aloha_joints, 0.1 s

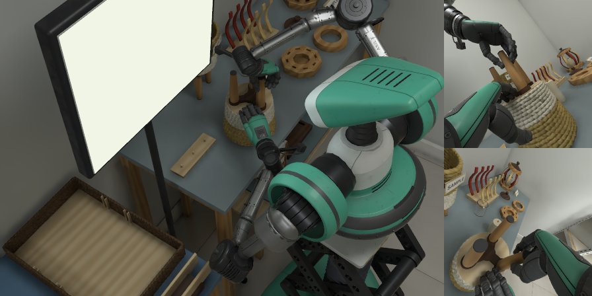R joints 130 19 -120 98 103 -103 149, 463 -120 242, 0 0 -100, 12 -99 0, 16, tips 14 32 124, 20 63 125, 3 62 125, -12 58 121, -28 60 109. L joints 29 32 -68 121 138 44 -102, 442 -79 115, 63 -41 -65, -59 28 -75, 78, tips 15 0 124, 21 -93 125, 4 -94 125, -12 -94 121, -28 -95 107. Torso joints 275. Base. Camera -350 832 1506, 45 -43 -78, -72 -69 -4
[0.503, 0.557, -1.180, 2.110, 2.415, 0.773, -1.784, 0.81, 0.015, 0.000, 0.124, 0.021, -0.093, 0.125, 0.004, -0.094, 0.125, -0.012, -0.094, 0.121, -0.028, -0.095, 0.107, 2.270, 0.339, -2.088, 1.708, 1.792, -1.806, 2.592, 0.17, 0.014, 0.032, 0.124, 0.020, 0.063, 0.125, 0.003, 0.062, 0.125, -0.012, 0.058, 0.121, -0.028, 0.060, 0.109, 0.275, 0.000, 0.000, 0.000]

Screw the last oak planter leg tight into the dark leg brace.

[0.505, 0.558, -1.183, 2.104, 2.432, 0.776, -1.788, 0.66, 0.015, 0.000, 0.125, 0.022, -0.092, 0.125, 0.004, -0.080, 0.124, -0.012, -0.094, 0.121, -0.028, -0.095, 0.107, 2.270, 0.221, -2.197, 1.483, 2.074, -1.865, 2.856, 0.01, 0.018, 0.054, 0.116, 0.020, 0.051, 0.121, 0.004, 0.055, 0.122, -0.012, 0.058, 0.121, -0.028, 0.060, 0.109, 0.274, 0.000, 0.000, 0.000]
